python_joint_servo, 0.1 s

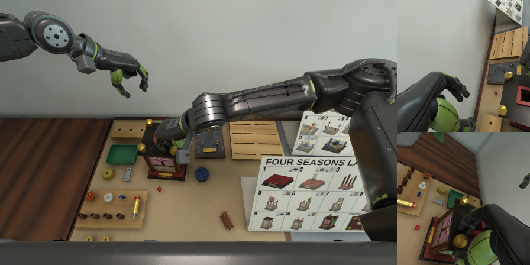R joints 88 20 -101 117 61 -49 37, 355 81 215, 0 0 -100, 35 94 0, 34, tips 15 22 124, 24 71 125, 6 71 126, -10 40 66, -21 39 59. L joints 121 55 -124 104 112 -41 -11, 500 196 323, 1 -2 -100, -64 77 -2, 37, tips 15 -21 124, 24 -73 126, 6 -72 125, -10 -41 66, -21 -39 60. Torso joints 470. Base. Head 0 55. Camera 96 2 678, 57 0 -82, 0 -100 0
right.servo_j([1.530, 0.354, -1.761, 2.034, 1.058, -0.859, 0.654])
right.gripper.move(0.034)
right.move_thumb(0.015, 0.022, 0.124)
right.move_index(0.024, 0.071, 0.125)
right.move_middle(0.006, 0.071, 0.126)
right.move_ring(-0.010, 0.040, 0.066)
right.move_little(-0.021, 0.039, 0.059)
left.servo_j([2.113, 0.956, -2.161, 1.818, 1.956, -0.716, -0.193])
left.gripper.move(0.037)
left.move_thumb(0.015, -0.021, 0.124)
left.move_index(0.024, -0.073, 0.126)
left.move_middle(0.006, -0.072, 0.125)
left.move_ring(-0.010, -0.041, 0.066)
left.move_little(-0.021, -0.039, 0.060)
torso.move(0.470)
base.move(0.000, 0.000, 0.000)
head.move(0.001, 0.960)

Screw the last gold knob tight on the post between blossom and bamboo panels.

right.servo_j([1.526, 0.360, -1.760, 2.029, 1.069, -0.847, 0.643])
right.gripper.move(0.023)
right.move_thumb(0.016, 0.032, 0.122)
right.move_index(0.023, 0.066, 0.124)
right.move_middle(0.006, 0.066, 0.124)
right.move_ring(-0.010, 0.040, 0.064)
right.move_little(-0.021, 0.039, 0.057)
left.move_ring(-0.010, -0.041, 0.065)
head.move(-0.002, 0.958)
